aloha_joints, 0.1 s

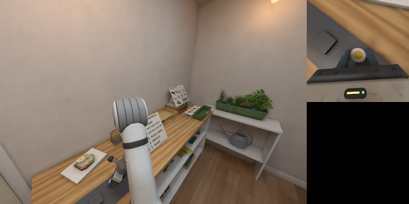R joints 25 22 141 88 31 32, 458 -58 927, 44 37 -82, 64 -77 0, 45. Torso joints 526. Base. Camera -14 81 1597, 63 -69 -35, -74 -67 0
[0.439, 0.388, 2.452, 1.538, 0.548, 0.553, 0.41, 0.526, 0.000, 0.000, 0.000]

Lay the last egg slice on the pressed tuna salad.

[0.437, 0.375, 2.452, 1.518, 0.549, 0.578, 0.39, 0.526, 0.000, 0.000, 0.000]
